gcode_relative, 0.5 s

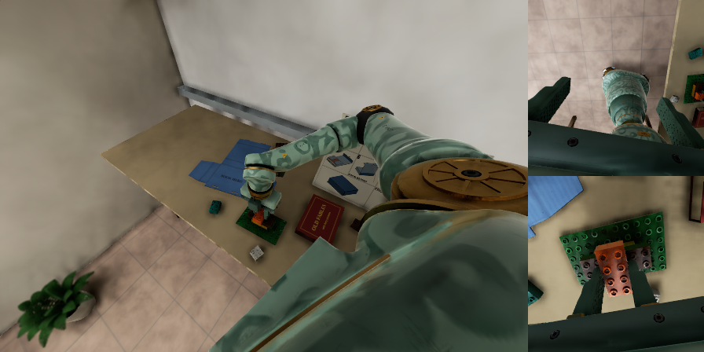R 359 -239 75, 0 0 -100, -94 -33 0, 30. L 469 204 439, 0 -1 -100, 0 -100 1, 110. Base. Head -41 49. Camera 132 -51 593, 50 -44 -75, -66 -75 0

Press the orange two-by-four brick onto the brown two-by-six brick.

T1 G91 G1 X-0.2 Y2.5 Z-7.2 A0.0 B0.0 C0.0 S0.0
